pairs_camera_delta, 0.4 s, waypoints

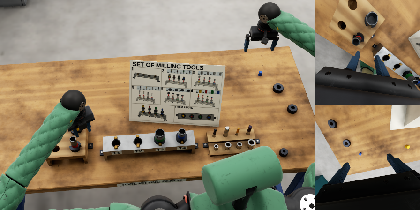R 458 -255 1842, 0 57 82, -100 5 -3, 110. L -304 107 1662, 1 57 82, 87 -41 28, 43. Base. Camera 2426, 0 -57 -82

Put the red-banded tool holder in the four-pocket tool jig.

R: position x=+0 y=+0 z=+0 rotation rx=+0.0 ry=+0.0 rz=+0.0 | L: position x=-49 y=+19 z=+19 rotation rx=+0.0 ry=-0.6 rz=-0.2 | base forward=+0 left=+0 turn_left=+0.0
